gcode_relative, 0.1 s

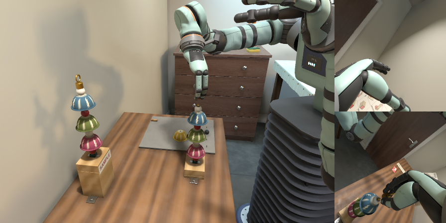R 526 75 260, 0 0 -100, 9 100 0, 8, tips 12 28 104, 20 47 105, 5 49 106. L 546 315 475, 94 -35 1, -33 -88 -34, 81, tips 13 10 103, 18 -89 104, 3 -90 105. Base. Camera 690 601 483, -13 -88 -45, -99 16 -1

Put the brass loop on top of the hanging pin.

T1 G91 G1 X0.0 Y0.0 Z0.0 A0.0 B0.0 C0.0 S0.0
